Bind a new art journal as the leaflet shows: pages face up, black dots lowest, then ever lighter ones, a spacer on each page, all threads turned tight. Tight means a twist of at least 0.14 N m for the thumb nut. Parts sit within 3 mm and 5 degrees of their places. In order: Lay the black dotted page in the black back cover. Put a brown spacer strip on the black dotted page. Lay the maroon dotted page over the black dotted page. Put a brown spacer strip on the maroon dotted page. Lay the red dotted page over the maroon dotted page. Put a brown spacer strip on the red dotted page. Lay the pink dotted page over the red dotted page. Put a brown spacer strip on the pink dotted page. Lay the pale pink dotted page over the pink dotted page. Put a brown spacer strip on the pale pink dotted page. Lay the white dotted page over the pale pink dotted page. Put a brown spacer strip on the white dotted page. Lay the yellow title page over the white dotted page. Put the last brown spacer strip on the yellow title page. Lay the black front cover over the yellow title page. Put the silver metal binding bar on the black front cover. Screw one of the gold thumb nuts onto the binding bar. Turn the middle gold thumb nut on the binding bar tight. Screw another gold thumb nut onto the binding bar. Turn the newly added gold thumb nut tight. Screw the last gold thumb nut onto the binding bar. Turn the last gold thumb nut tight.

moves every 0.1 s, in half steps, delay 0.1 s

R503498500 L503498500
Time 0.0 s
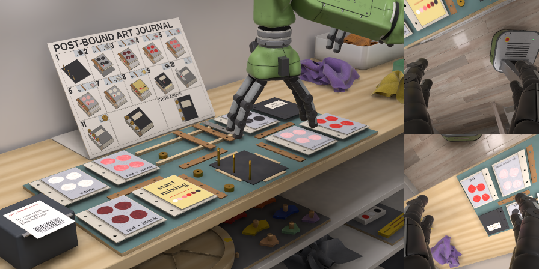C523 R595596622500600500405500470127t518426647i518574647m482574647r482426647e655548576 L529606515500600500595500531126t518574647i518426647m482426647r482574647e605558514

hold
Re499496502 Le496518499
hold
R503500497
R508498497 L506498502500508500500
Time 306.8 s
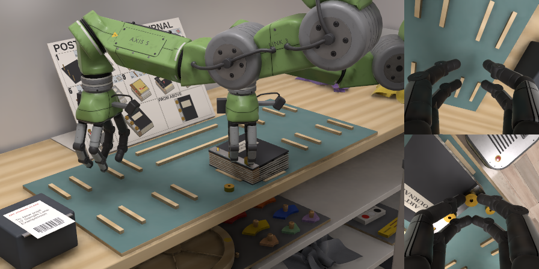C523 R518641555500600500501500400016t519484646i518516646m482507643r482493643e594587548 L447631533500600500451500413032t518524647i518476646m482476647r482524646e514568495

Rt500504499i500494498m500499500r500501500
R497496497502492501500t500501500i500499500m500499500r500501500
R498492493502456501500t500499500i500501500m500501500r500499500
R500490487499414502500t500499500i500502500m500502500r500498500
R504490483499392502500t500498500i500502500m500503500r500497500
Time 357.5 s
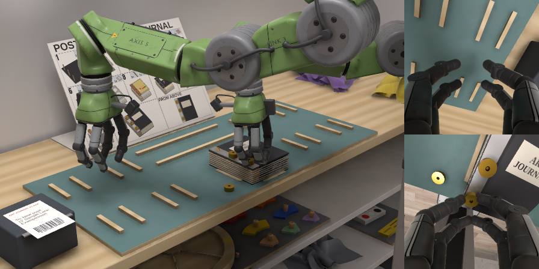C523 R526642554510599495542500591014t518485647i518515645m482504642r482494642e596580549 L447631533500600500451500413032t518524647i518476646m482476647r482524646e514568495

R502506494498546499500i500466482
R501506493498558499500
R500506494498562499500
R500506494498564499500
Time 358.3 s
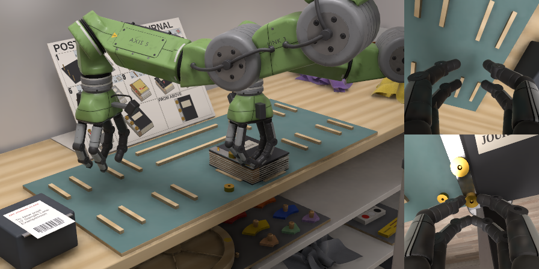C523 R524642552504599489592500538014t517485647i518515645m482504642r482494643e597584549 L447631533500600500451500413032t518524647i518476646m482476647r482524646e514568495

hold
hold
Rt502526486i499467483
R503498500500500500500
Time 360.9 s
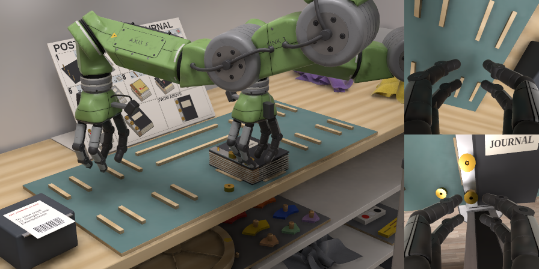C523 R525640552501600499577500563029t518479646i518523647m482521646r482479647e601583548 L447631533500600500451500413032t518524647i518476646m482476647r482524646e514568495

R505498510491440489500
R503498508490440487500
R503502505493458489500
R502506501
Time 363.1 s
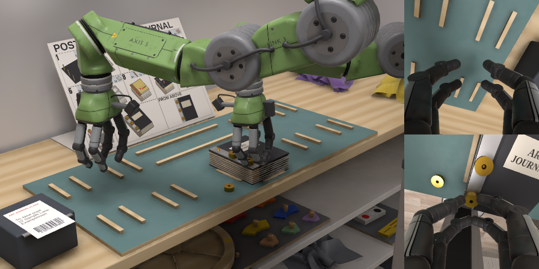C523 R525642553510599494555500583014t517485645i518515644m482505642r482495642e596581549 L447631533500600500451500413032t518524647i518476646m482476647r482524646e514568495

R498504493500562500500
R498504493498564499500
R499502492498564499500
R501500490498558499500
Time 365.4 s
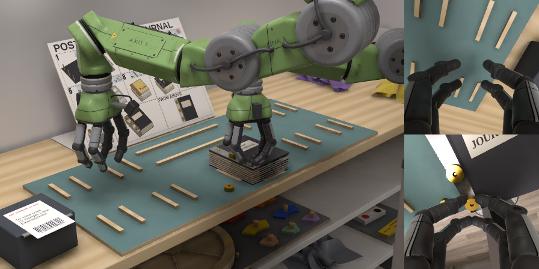C523 R523642553503599489595500530011t517486645i518513645m482505641r482495641e597584549 L447631533500600500451500413032t518524647i518476646m482476647r482524646e514568495

Rt500499500i500501500m500506501r500494501
Rt500498500i500502500m500507501r500493501
Rt500498500i500502500m500505501r500495501
Rt500498500i500502500
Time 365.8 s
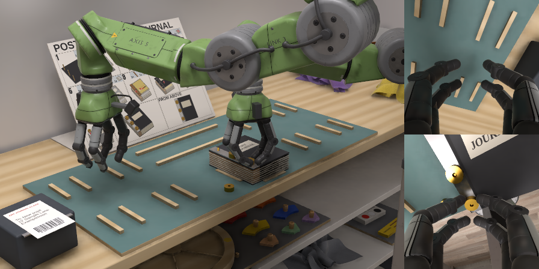C523 R523642553503599489595500530016t517484645i518515645m482511641r482489641e597584549 L447631533500600500451500413032t518524647i518476646m482476647r482524646e514568495

R503498497t500498500i500503500
R505492491498504499500t500499500m500500501r500500501
R506490490500498500500i500502500
R508492494507474504500i500501500m500499500r500501500
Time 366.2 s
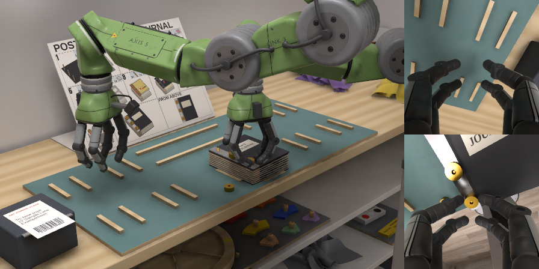C523 R523641552504599489596500528021t517482645i518518645m482513642r482488642e597584549 L447631533500600500451500413032t518524647i518476646m482476647r482524646e514568495

R510494498513450506500m500498500r500502500
R513496500515440507500t500499501i500501501m500505502r500495502
R510496503510438506500t501498501i500502501m500507503r500492503
R509498505500440500500t501497501i500502501m500508503r500491503
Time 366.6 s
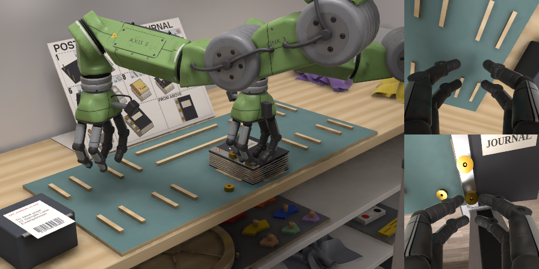C523 R525640552502600498581500559022t517481646i518519645m482514643r482487643e600583548 L447631533500600500451500413032t518524647i518476646m482476647r482524646e514568495

R506498508491440492500i500502501m500506503
R505498510490440487500r500497502
R503498508492448488500m500502501
R502504504495470493500
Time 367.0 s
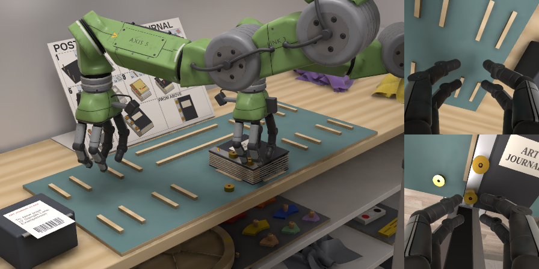C523 R526640553509600495549500587026t518479646i518521646m482521647r482479646e598581548 L447631533500600500451500413032t518524647i518476646m482476647r482524646e514568495

R503506500
R504506498
hold
hold
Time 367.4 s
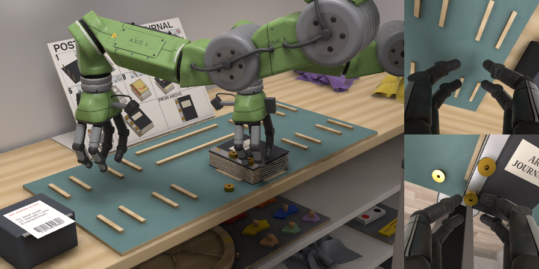C523 R526641554511599495541500591027t518479646i518521647m482521647r482479647e596580549 L447631533500600500451500413032t518524647i518476646m482476647r482524646e514568495

hold
R503502500t500504500i500496500m500496500r500505500
R503504500t500510500i500490500m500490500r500506500
R503504500t500507500i500495500m500493500r500506500
R503504500t500499500i500495500m500495500r500506500
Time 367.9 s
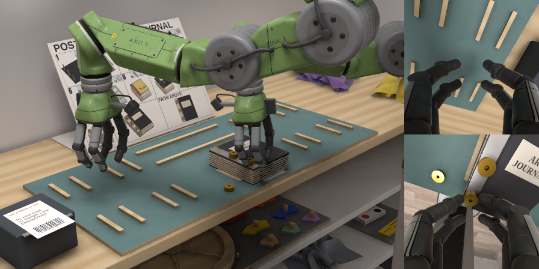C523 R526641554511599495541500591018t518483647i518517647m482516647r482483647e596581549 L447631533500600500451500413032t518524647i518476646m482476647r482524646e514568495

R503508500t500505498i500493498m500495498r500506498
R503508500t500515494i500480492m500482492r500518492
R504508498t500525489i500469484m500471484r500528484
Rt500527487i500466481m500472483r500528483
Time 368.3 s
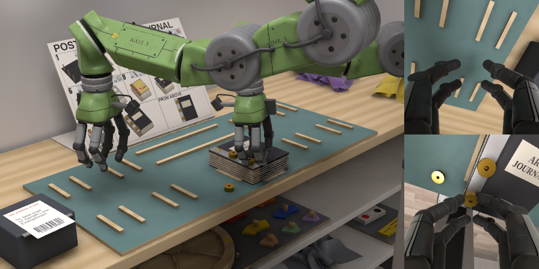C523 R526641554510599495541500591016t518484647i518515646m482506643r482494644e596581549 L447631533500600500451500413032t518524647i518476646m482476647r482524646e514568495

Ri500466481m500476485
R504506498500504497500r500524485
R503506497500524497500m500477486r500523486
R502506494498546499500t500525487i500466482
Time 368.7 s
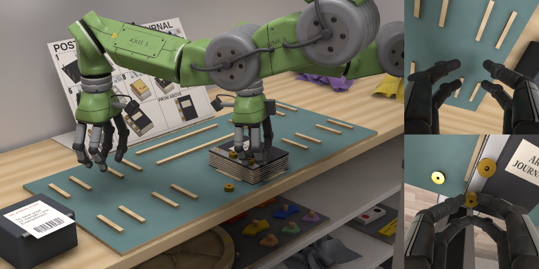C523 R526642553510599495544500590014t518485647i518515646m482505643r482495643e596581549 L447631533500600500451500413032t518524647i518476646m482476647r482524646e514568495

R500506494498558499500
R498506493498562499500
R498506493498562499500
R501506493498562499500
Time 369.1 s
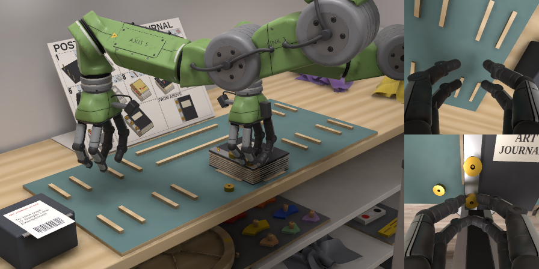C523 R524642553507599492576500566012t518487646i518514645m482505643r482495643e596582549 L447631533500600500451500413032t518524647i518476646m482476647r482524646e514568495

R501504490498562499500
R502502489498558499500
R503502490498538499500t500521489i500470484m500478487
hold
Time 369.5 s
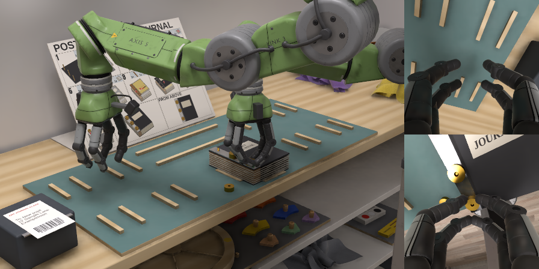C523 R523642553503599490595500531011t517487646i518513645m482505643r482495643e597584549 L447631533500600500451500413032t518524647i518476646m482476647r482524646e514568495

R506502490497506497500
hold
R501498498500500500500
hold
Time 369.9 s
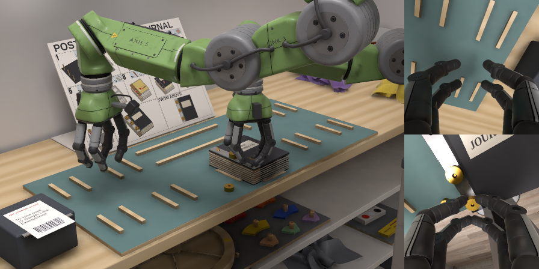C523 R523642553503599489596500528011t516487646i518513645m482505643r482495643e598585549 L447631533500600500451500413032t518524647i518476646m482476647r482524646e514568495

R503498497
R503498497500502500500t503522489i499470484r500522487
R503500500500500500500i498470484
Ri498470484
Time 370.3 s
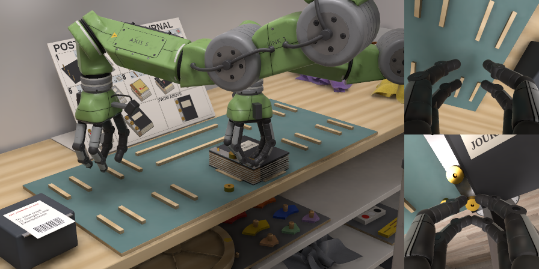C523 R523642553503599490596501530011t517487646i518513645m482505643r482495643e598585549 L447631533500600500451500413032t518524647i518476646m482476647r482524646e514568495

Rm500479487
Rr500521487
R503500500500500500500m500480487
Rr500520487
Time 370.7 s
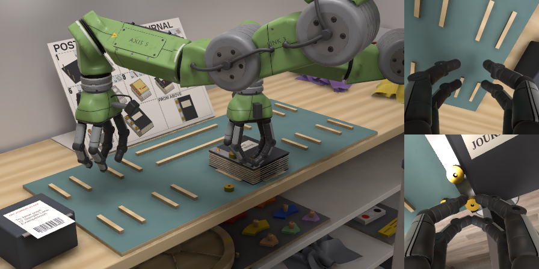C523 R523642553502599490595501530011t517487646i518513645m482505643r482495643e598585549 L447631533500600500451500413032t518524647i518476646m482476647r482524646e514568495

Rm500481487r500519487
Rm500482487
Rr500518487
Rt501513494i500482492m500492494r500508494
Rt500501500i500498500m500504501r500496501
Rt500499500i500501500m500506501r500494501
R501500498t500498500i500502500m500507501r500493501
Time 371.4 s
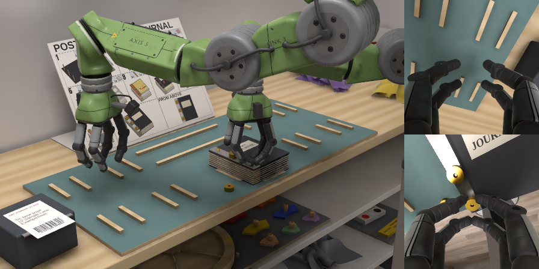C523 R523642553502599489595501531012t517486646i518513646m482507641r482493642e598585549 L447631533500600500451500413032t518524647i518476646m482476647r482524646e514568495

Rt500498500i500502500m500505501r500495501
Rt500497500i500503500
Rt501493500i500507501m500507502r500493502
Ri500509501m500509503r500492503
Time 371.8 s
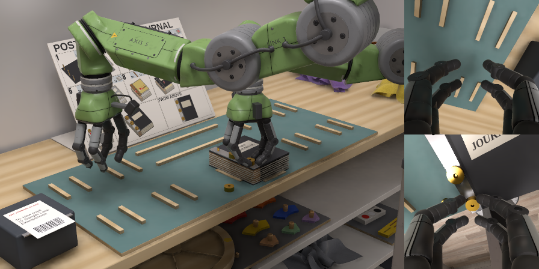C523 R523642553503599490595501530017t517483646i518515645m482512642r482487643e598585549 L447631533500600500451500413032t518524647i518476646m482476647r482524646e514568495

Rt501496500i500509501m500509503r500492503
Ri500509501
Ri500508502m500503502
Rr500499501
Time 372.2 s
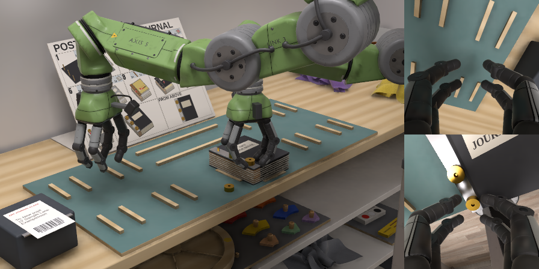C523 R523642553503599490595501530029t518478646i518522645m482521646r482479646e598585549 L447631533500600500451500413032t518524647i518476646m482476647r482524646e514568495

hold
Ri500505502
hold
R504498498500502500500t500498500i500507502m500502500r500498500
R507490492498506499500i500508502
R508482488498508499500
R504476493502504501500i500499500
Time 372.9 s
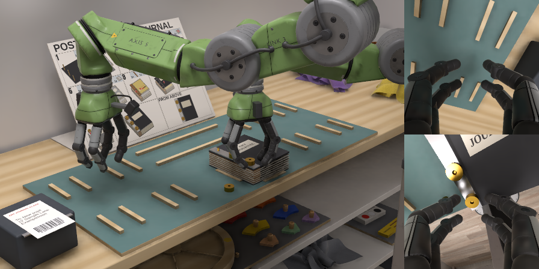C523 R523640552503599489596500528037t518476646i518529648m482524647r482477647e598584549 L447631533500600500451500413032t518524647i518476646m482476647r482524646e514568495

R498476493504500501500i500495499
R490484487507498501500i500494499
R475490474509498502500
R457496455509496502500
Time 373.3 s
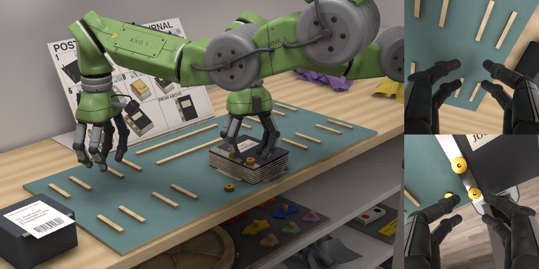C523 R522636550502600493596500527034t518476646i518526647m482524647r482476647e597583548 L447631533500600500451500413032t518524647i518476646m482476647r482524646e514568495

R449498449507496504500
R460502458507496504500
R478504476507498504500
hold
